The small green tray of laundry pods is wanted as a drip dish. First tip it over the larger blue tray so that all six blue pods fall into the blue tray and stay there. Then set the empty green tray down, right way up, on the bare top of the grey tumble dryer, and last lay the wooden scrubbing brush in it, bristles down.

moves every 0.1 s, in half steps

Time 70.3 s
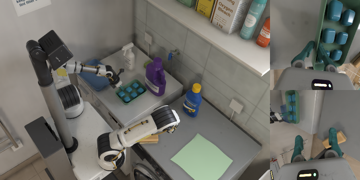C550 R538832473475575561572557461072e535725406 L486850548543590506558477422002e396772521

R465592488426580494500e474510587
R469576474434580485500e470510582
R474556462445576478500e466512578
R479538458457568471500e463512571
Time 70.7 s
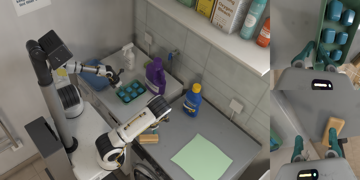C550 R533848470504595529540526412072e530727420 L486851548543590506558477422002e396772521

R484522457466558467500e463510564
R488510462475548468500e464508553
R491502469482536472500e472508541
R494498475488526478500
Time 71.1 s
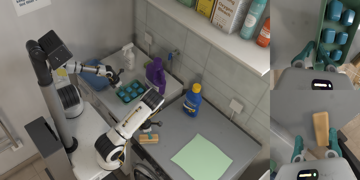C550 R530851463529596507512504401072e524729430 L486851548543590506558477422002e396772521

R496496483492516486500
hold
hold
hold
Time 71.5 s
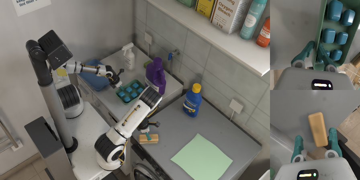C550 R530850462535594502505500400072e523729432 L486851548543590506558477422002e396772521

hold
hold
R499498494
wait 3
R501506491 L491488506502500504500
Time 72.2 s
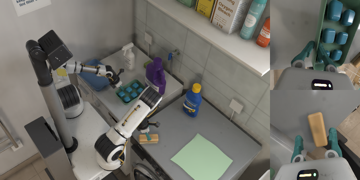C550 R530850461535594502505500400072e523729432 L486851548543590506558477422002e396772521

R500514488 L481480516505502510500
R501526487500502500500 L461466532509504520500
R504534490 L443456547512506526500
R503538492 L426448562513508532500
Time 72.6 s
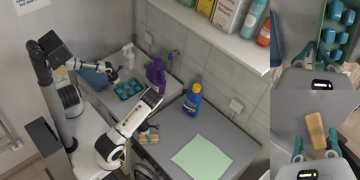C550 R530855460535594501504500400072e524733433 L480846554533594510558488419002e396765522

R503536495 L418446571514510535500
R503530495 L414448574514510535500e497456498
R505526496 L414450574515508533500
R502520497 L410454576518508532500
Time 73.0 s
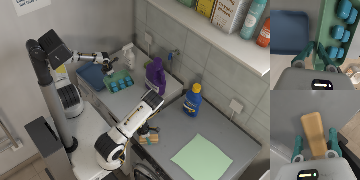C550 R531861459535594501504500400072e526739436 L464836568512598517553508416002e395756521

R501516498501500498460 L407456577519508533500
R499508497500500500460 L407458577519508533500
R499502497500500500460 L408458575521508534500
L411460574521508534500
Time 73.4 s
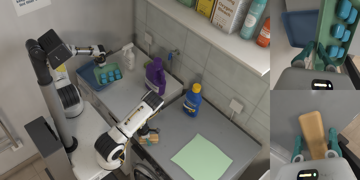C550 R531864459535594501504500400070e526741436 L447829583492595529544529415002e395749521

R502498497501500498460 L412460573523510535500e508482498
R502498497500500500460 L416464570523510535500e510486499
R499498497500500500490 L423468563524510534500e509492501
R499498497500500500490 L431470558527510533500e511494505
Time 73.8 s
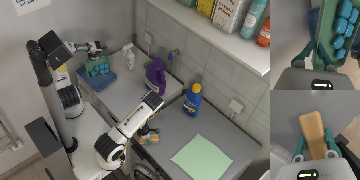C550 R531864459535594501504500400051e526741436 L431823596473586543529550418002e397745520

R499498497500500500490 L439478549527510533500
L449484541527510533500
L462488531528510531500
R499490497 L476492520528510531500
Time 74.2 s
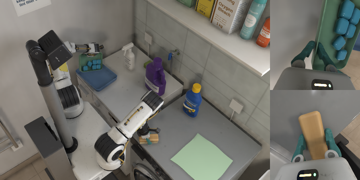C550 R531864459535594501504499400051e526741436 L421821605460570559512567427002e399745521

R500476496 L488496511528510531500
R504458493502498501500 L502498501528510531500
R514446490502496501500 L511498490528510531500
R533450478500488500500 L521498482529510530500
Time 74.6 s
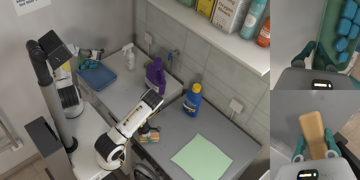C550 R532858459535594502505500400051e525734433 L420820607452552571495579438002e404746523

R553462465500480500500 L525500478527510529500
R576478451500474500500e526474448 L527500479525510528500
R590488443500470500500 L526500476524508526500
R597494438501466498500 L526500476524508526500e530534512
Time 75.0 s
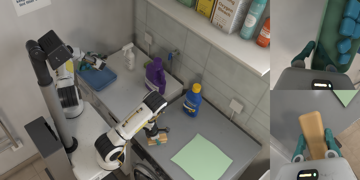C550 R543852452534594506518500402051e529728424 L425821604450530581475585454002e410750525

R596496440501464498500 L526500476525508525500
R591496441500466500500 L525500475523508524500
R584496444500470500500 L526500474523508524500
R565494456502478501500 L527502472524506526500
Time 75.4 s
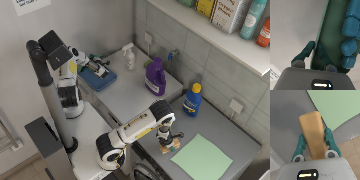C550 R563851440532594514543499410051e535728412 L431821599451506587457585470002e416755527

R544496471503484499500e519506455 L525506471524504526500
R521496485e511506474 L524508473523504524500
Re505502489 L520510475521506523500
L517508480517504518500
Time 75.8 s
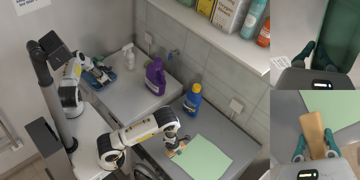C550 R569851437531594517549500413051e537729406 L435823594455485588443580484002e423763528

R498498499 L511506486511502512500
hold
hold
hold
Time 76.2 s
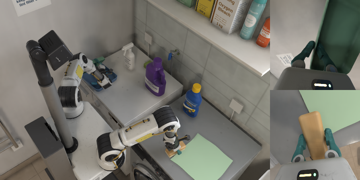C550 R569851437531594517549500413051e537729406 L437824593457478588438578489002e425767527

L496488500496500495500
L494474501491498492500
L496454500485496483500
L499438497479496477500
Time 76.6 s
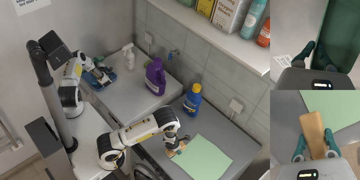C550 R569851437531594517549500413051e537729406 L436820593455486588443580484002e423760528

L508432486473494471500
R499498497 L518436476471494470500
L529454464471494468500
L537474455472494469500
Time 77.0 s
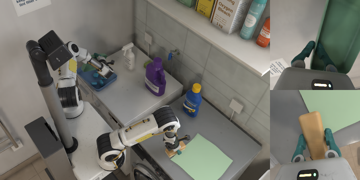C550 R569851437531594517549500413051e537729406 L439810590452508587458585469002e416744525

L543492447472492469500e482478491
L548502438471492468500
L554508432471492468500
L560512427471494468500
